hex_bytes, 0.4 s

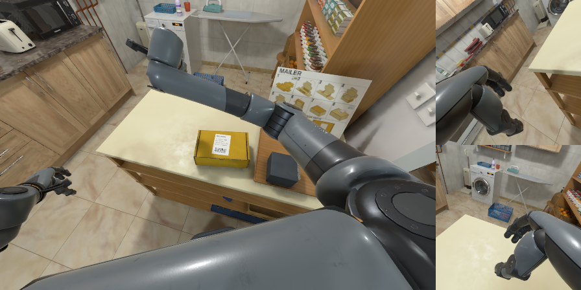R -187 318 525, -39 90 16, 27 -5 96, 52, tips 17 12 123, 27 81 125, 6 81 125, -16 81 121. L -548 515 189, -11 98 13, 66 17 -73, 60, tips 17 -8 124, 27 -85 125, 6 -85 125, -16 -86 121. Base. Head -12 55. Camera 1478, 0 82 57, 100 0 0

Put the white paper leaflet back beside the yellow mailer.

43799B5EA8008008007618008008008008008008008008008008008008008008008008008005F3800800800800800800800800800800800800800800800800800
